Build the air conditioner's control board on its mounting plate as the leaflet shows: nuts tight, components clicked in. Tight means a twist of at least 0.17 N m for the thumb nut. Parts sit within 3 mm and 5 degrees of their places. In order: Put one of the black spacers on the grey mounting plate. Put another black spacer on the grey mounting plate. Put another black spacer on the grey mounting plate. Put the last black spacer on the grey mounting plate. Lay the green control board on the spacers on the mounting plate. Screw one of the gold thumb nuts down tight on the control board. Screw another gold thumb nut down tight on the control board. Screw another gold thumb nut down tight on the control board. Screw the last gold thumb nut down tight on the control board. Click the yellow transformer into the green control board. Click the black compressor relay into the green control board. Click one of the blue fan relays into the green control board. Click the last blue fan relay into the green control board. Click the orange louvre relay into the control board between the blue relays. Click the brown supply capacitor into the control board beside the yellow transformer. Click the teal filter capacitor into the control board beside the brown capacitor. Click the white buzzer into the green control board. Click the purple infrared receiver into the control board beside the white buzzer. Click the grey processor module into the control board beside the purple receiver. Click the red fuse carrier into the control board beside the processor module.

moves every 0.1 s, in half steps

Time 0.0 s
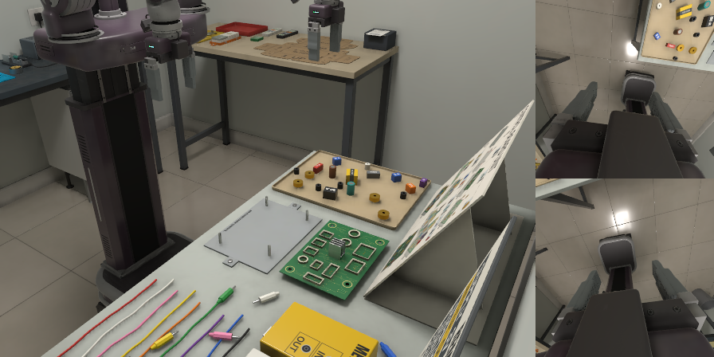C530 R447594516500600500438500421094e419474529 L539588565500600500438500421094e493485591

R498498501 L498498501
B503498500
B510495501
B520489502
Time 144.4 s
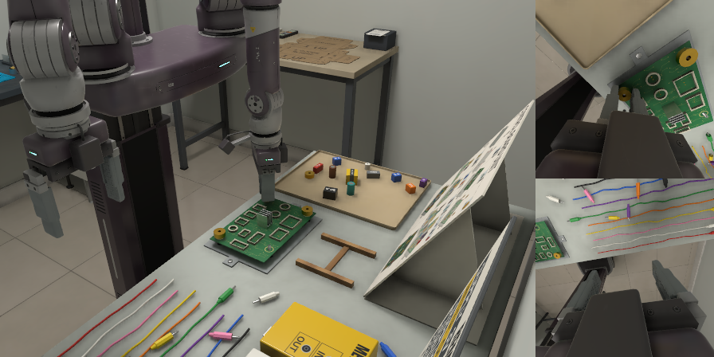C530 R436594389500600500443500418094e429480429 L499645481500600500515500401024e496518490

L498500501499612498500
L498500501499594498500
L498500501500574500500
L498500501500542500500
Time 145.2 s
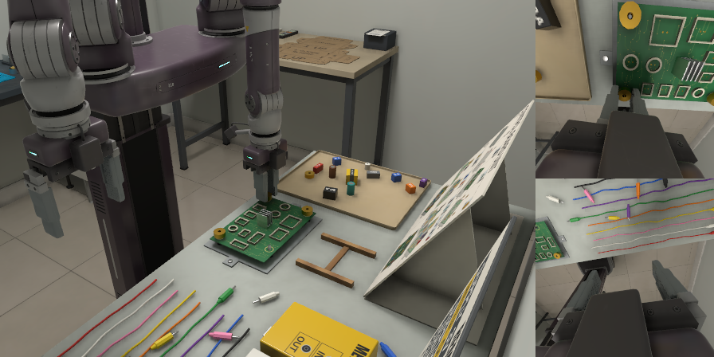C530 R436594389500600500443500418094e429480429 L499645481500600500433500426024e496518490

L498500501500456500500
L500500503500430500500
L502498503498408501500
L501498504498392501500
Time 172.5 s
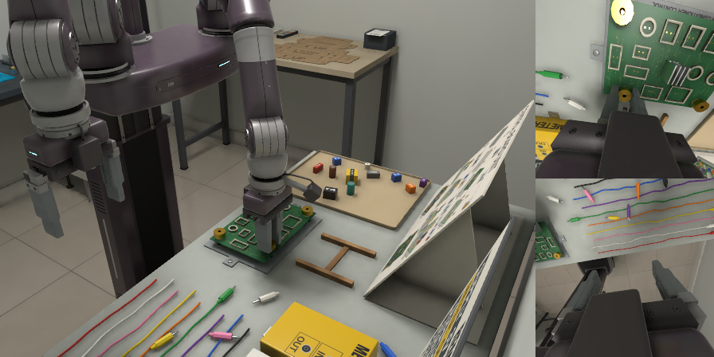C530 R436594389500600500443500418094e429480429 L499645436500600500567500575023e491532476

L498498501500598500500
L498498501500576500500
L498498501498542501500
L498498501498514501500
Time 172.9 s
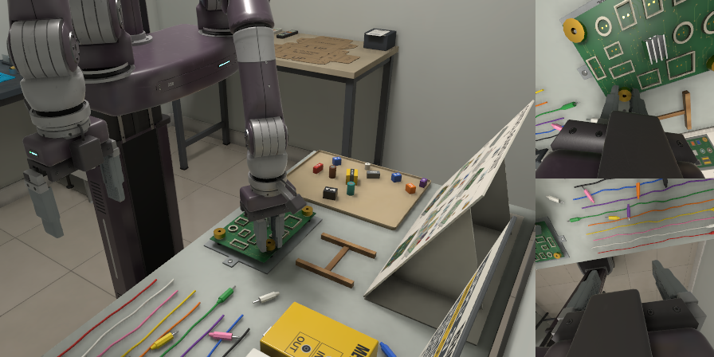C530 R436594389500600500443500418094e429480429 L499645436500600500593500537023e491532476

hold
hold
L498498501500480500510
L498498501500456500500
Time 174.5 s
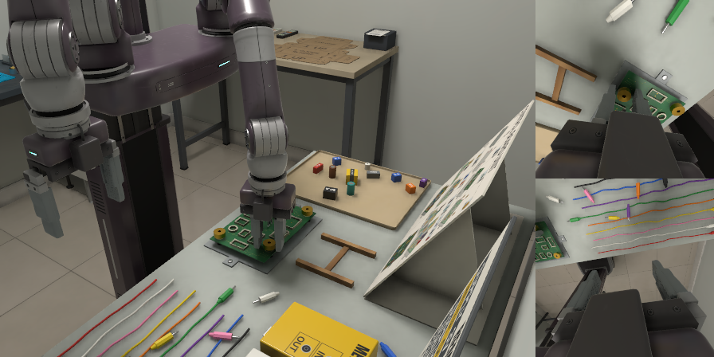C530 R436594389500600500443500418094e429480429 L499645436500600500401500516033e491532476

L500498503500380500500
L500498503500378500500
L500498503500378500500
L501498502500380500500
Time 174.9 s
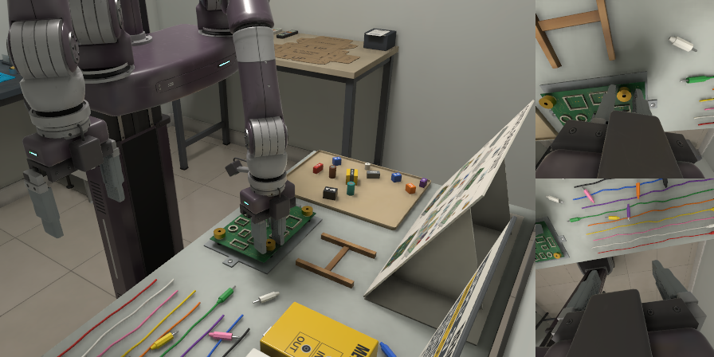C530 R436594389500600500443500418094e429480429 L499645436500600500426500433033e491532476

L500498503498380501500
L500498503498378501500
L500498503500380500500
L500498503500380500500
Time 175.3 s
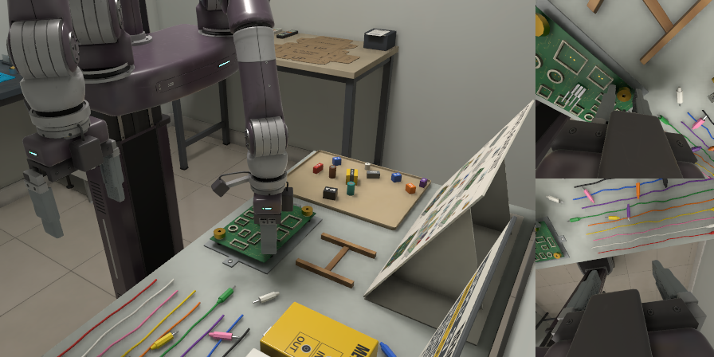C530 R436594389500600500443500418094e429480429 L499645436500600500506500400033e491532476

L500498503500380500500
L500498503500380500500
L500498503500378500500
L500496503500382500500
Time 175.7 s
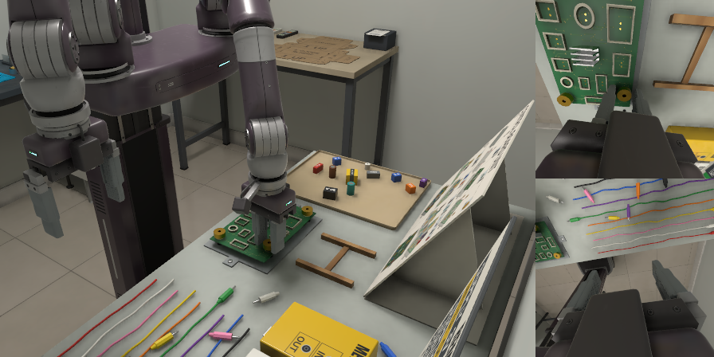C530 R436594389500600500443500418094e429480429 L499645436500600501582500442033e491532476

L500496503500400500500
L500498503500422500500
L500500503499454498500
hold
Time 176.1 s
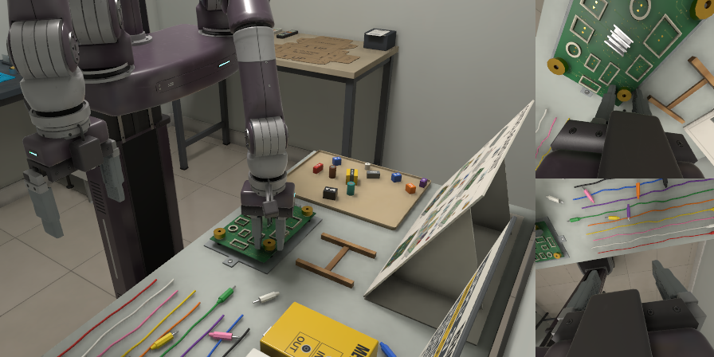C530 R436594389500600500443500418094e429480429 L499645436500600501599500485033e491532476

hold
hold
L500498503500530500486
L500498503500562500500
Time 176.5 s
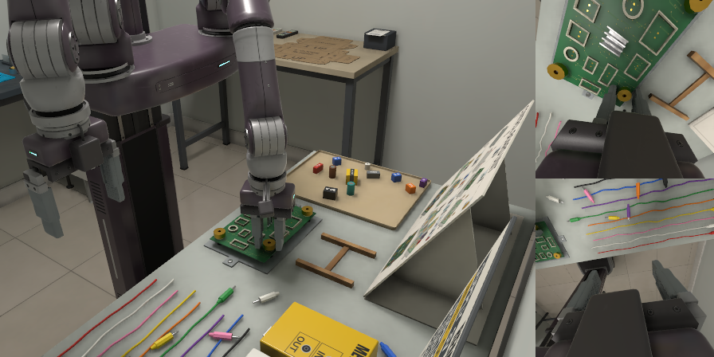C530 R436594389500600500443500418094e429480429 L499645436500600500596500472023e491532476

L501498502500590500500
L501498502500608500500
L500498500500616500500
L500498500500618500500
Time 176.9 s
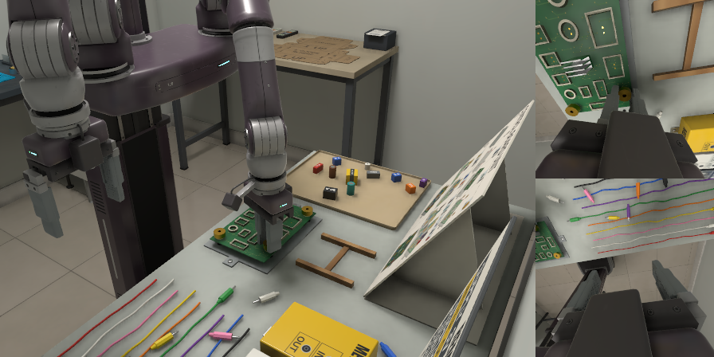C530 R436594389500600500443500418094e429480429 L499645436500600500557500418023e491532476

L500498500500618500500
L500498500500618500500
L500498500500618500500
L500498500500618500500
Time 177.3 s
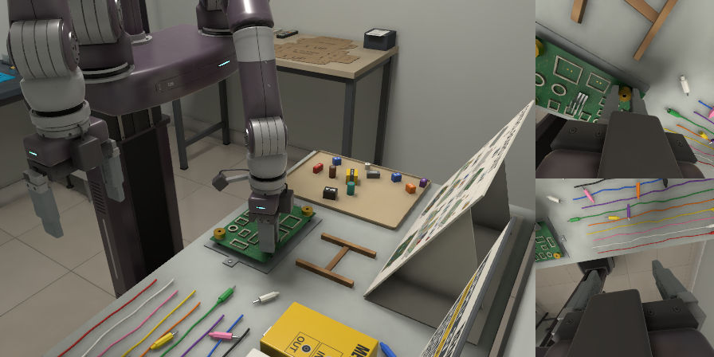C530 R436594389500600500443500418094e429480429 L499645436500600500463500407023e491532476

L500498500500620500500
L500498500500620500500
L500498500500618500500
L500498500499618498500
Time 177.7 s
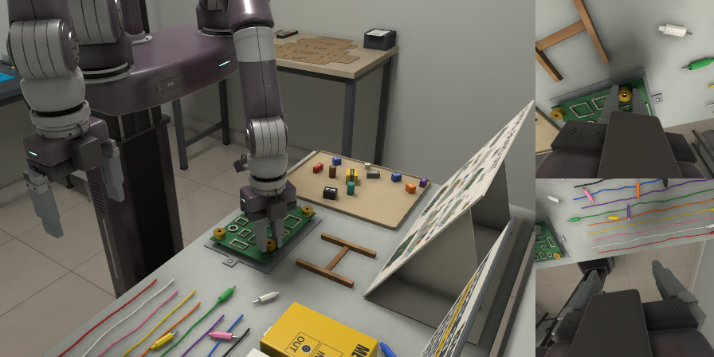C530 R436594389500600500443500418094e429480429 L499645436500600500405500469023e491532476

L500498500499618498500
L498498501500618500500
L498498501500618500500
L498498501500618500500
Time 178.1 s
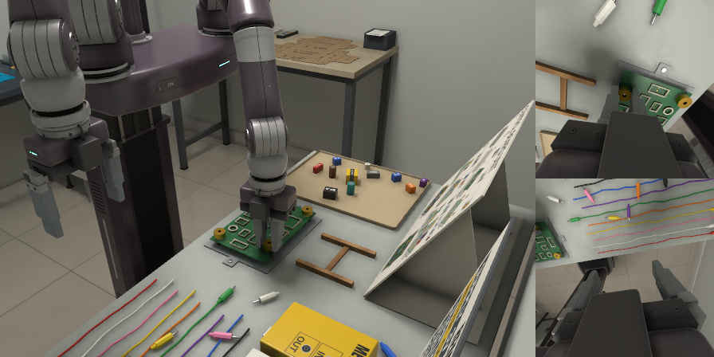C530 R436594389500600500443500418094e429480429 L499645436500600500415500553023e491532476

L498498501498618501500
L498498501498618501500
L498498501499618498500
L498498501499620498500
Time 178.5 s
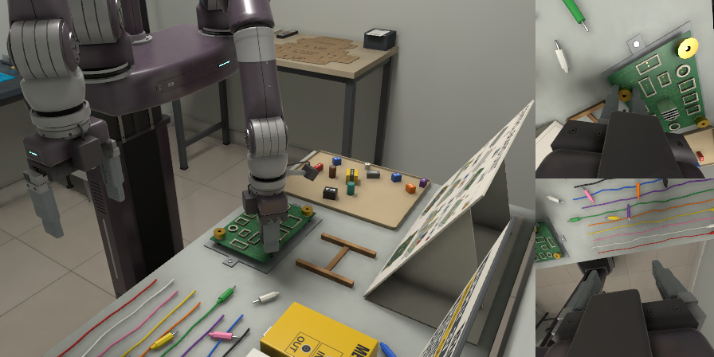C530 R436594389500600500443500418094e429480429 L499645436500600500486500599023e491532476

L500498503500618500500
L500498503500618500500
L500498503500618500500
L501498502500616500500
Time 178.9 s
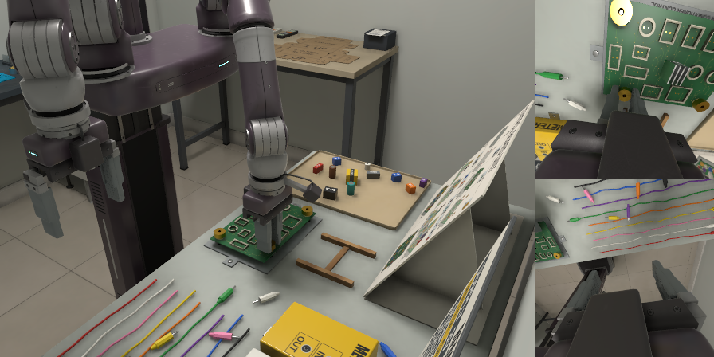C530 R436594389500600500443500418094e429480429 L499645436500600501559500581023e491532476

L501498502500600500500
L500498500498576501500
L500498500498544501500
hold
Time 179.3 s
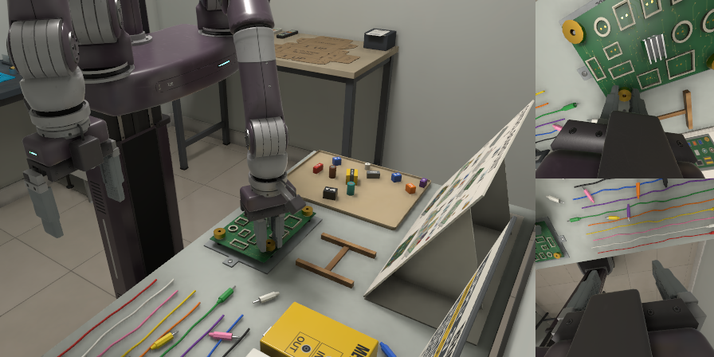C530 R436594389500600500443500418094e429480429 L499645436500600501594500535023e491532476

hold
hold
L501498502500480500510
L501498502500456500500
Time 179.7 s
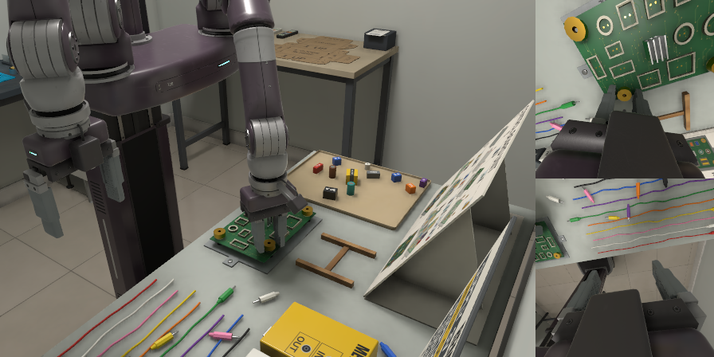C530 R436594389500600500443500418094e429480429 L500645436500600501590500544033e491532476

L500498503500426500500
L498498504498402501500
L498498504498388501500
L500498503500382500500
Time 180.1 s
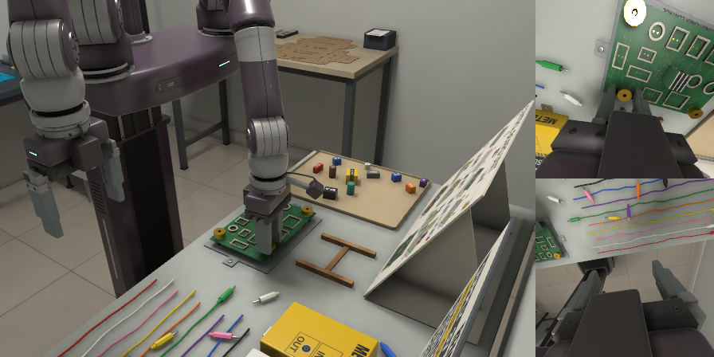C530 R436594389500600500443500418094e429480429 L499645436499600500538500593033e491532477

L500498503502380499500
L498498501500380500500
L498498501500380500500
L500498503500380500500
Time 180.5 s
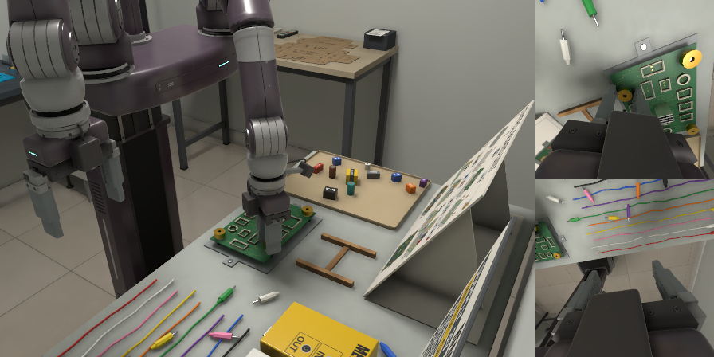C530 R436594389500600500443500418094e429480429 L499645436500600500452500588033e491532476

L500498503500378500500
L500498503500378500500
L500498503500380500500
L500498503498380501500
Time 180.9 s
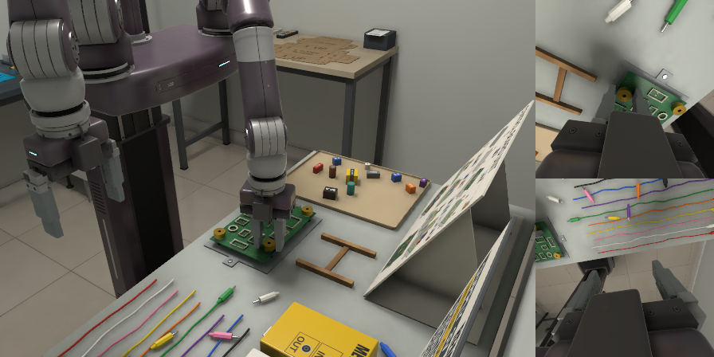C530 R436594389500600500443500418094e429480429 L499645436500600500401500517033e491532476

L500498503498378501500
L500498503500380500500
L500498503501380502500
L501498502500378500500
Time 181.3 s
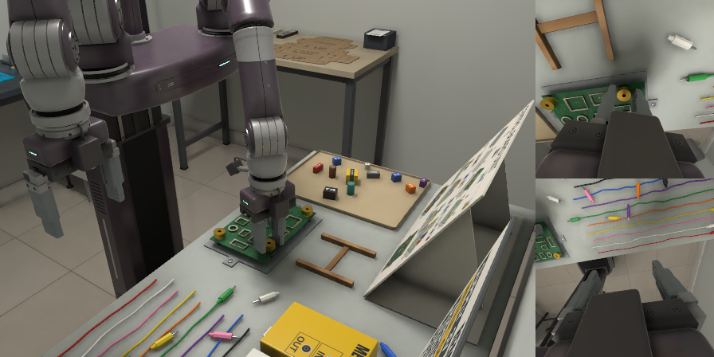C530 R436594389500600500443500418094e429480429 L499645436500600500425500434033e491532476

L501498502500378500500
L500498503498380501500
L500498503498380501500
L500498503500380500500
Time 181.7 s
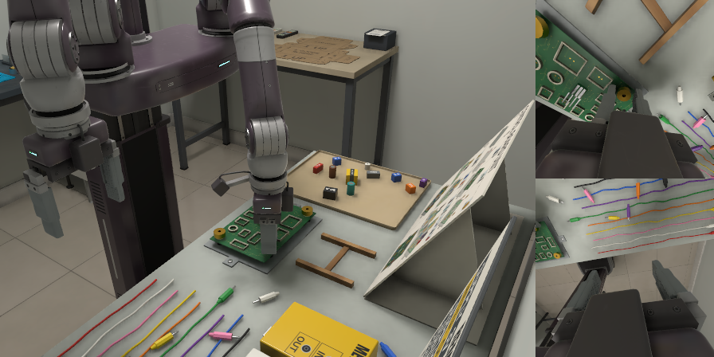C530 R436594389500600500443500418094e429480429 L500645436500600500504500400033e491532477

L500498503500380500500
L500498503500378500500
L500498503500378500500
L500498503500382500500
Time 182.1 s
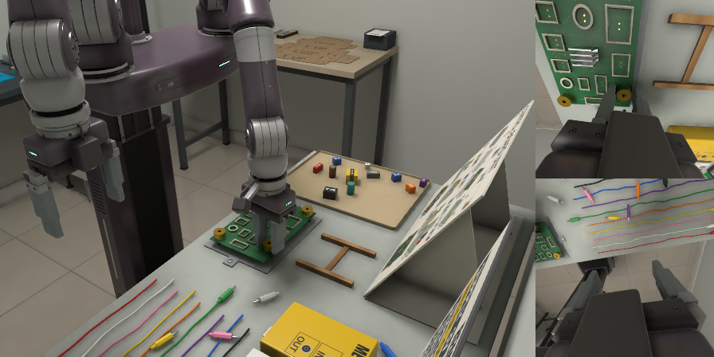C530 R436594389500600500443500418094e429480429 L500645436500600501574500433033e491532476

L500498503500400500500
L500498503500422500500
L498498501499456498500
hold
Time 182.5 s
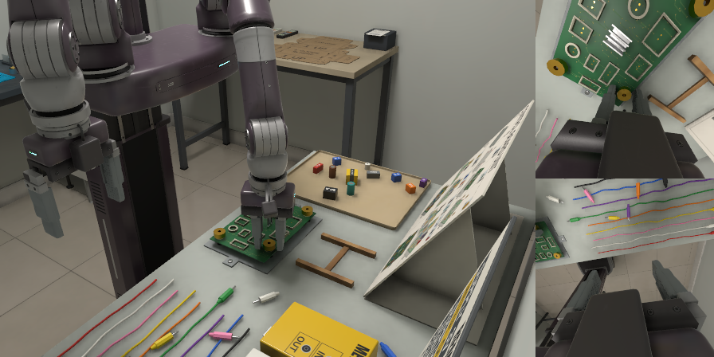C530 R436594389500600500443500418094e429480429 L499645436500600501599500484033e491532476

hold
hold
L501498504500530500486
L500498503500562500500
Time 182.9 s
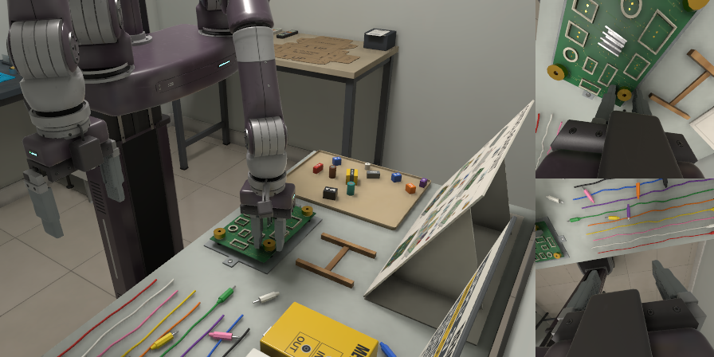C530 R436594389500600500443500418094e429480429 L499645436500600500597500476033e491532476

L500498503500590500500
L501498502500606500500
L501498502500614500500
L501498502500618500500
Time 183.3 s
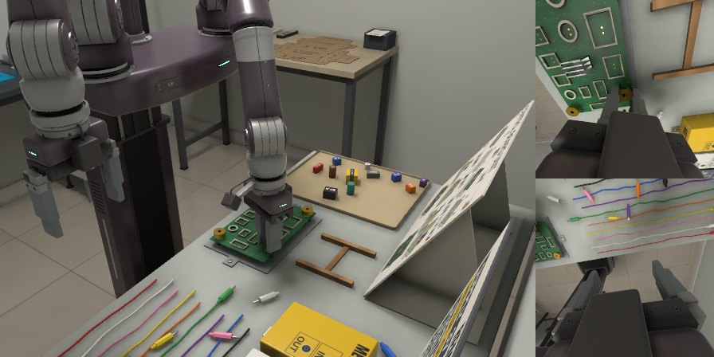C530 R436594389500600500443500418094e429480429 L499645436500600500546500411023e491532476

L501498502500618500500
L501498502500618500500
L500498500500616500500
L500498500500618500500
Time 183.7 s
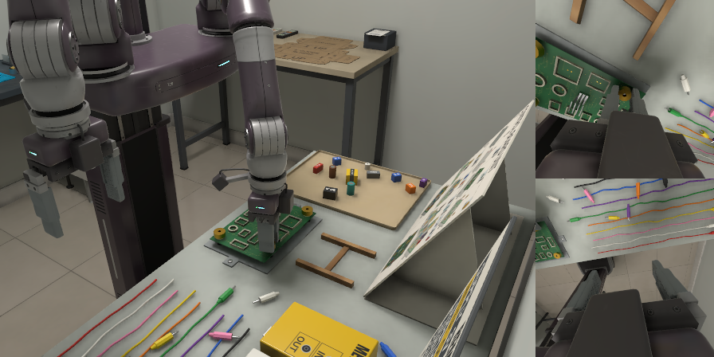C530 R436594389500600500443500418094e429480429 L499645436500600500462500408023e491532477

L500498500500618500500
L500498500500618500500
L500498500499618498500
L500498500499616498500
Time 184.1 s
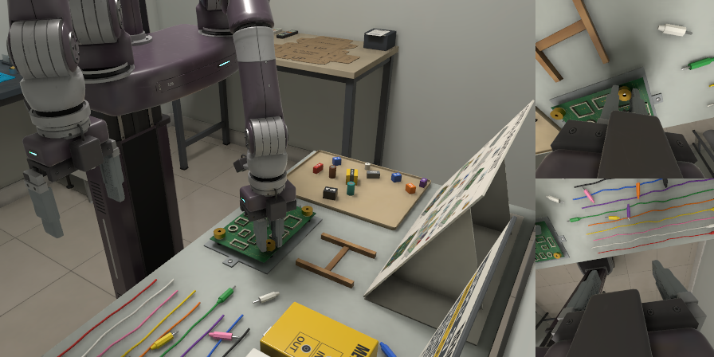C530 R436594389500600500443500418094e429480429 L499645436500600500408500460023e491532477

L500498500500618500500
L500498500500618500500
L500498500497618500500
L498498501497618500500
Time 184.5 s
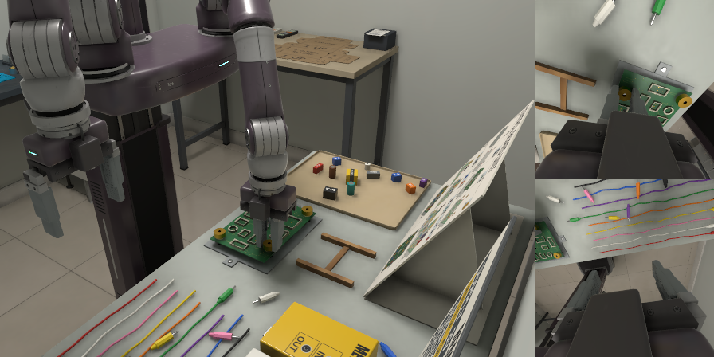C530 R436594389500600500443500418094e429480429 L499645436500600500415500553023e491532477

L498498501499618498500
L498498501500618500500
L498498501500618500500
L498498501500618500500
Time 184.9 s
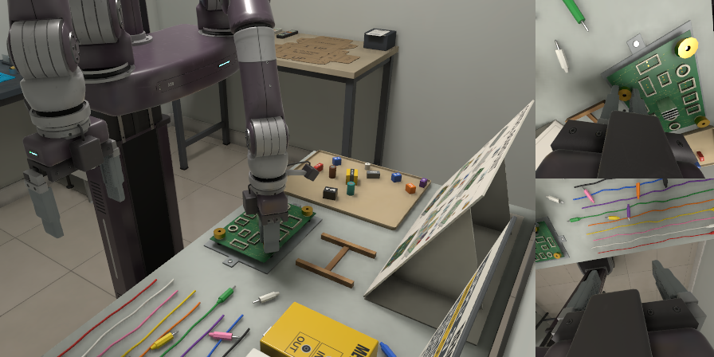C530 R436594389500600500443500418094e429480429 L499645436500600500486499599023e491532477

L498498501499618498500
L498498501499618498500
L498498501500618500500
L500498503500616500500
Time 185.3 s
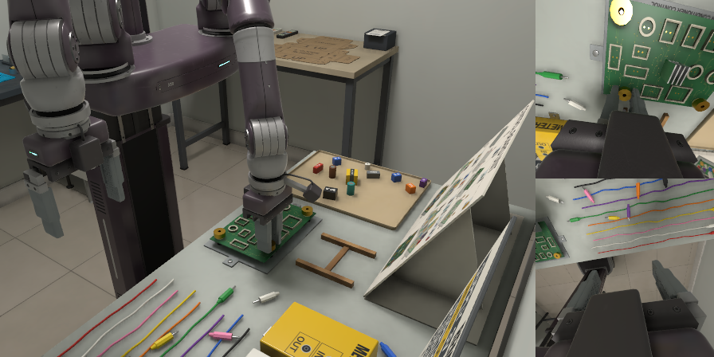C530 R436594389500600500443500418094e429480429 L499645436500600501567499574023e491532476

L500498503498598501500
L500498503498576501500
L500498503500544500500
L500498503500516500500
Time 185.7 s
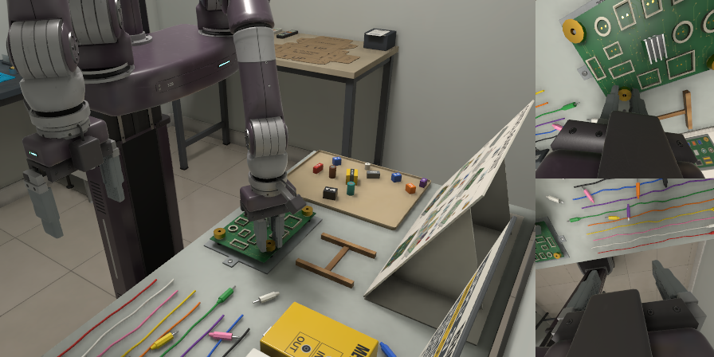C530 R436594389500600500443500418094e429480429 L499645436500600500593500536023e491532477

hold
hold
L500498503500480500510
L500498503500456500500
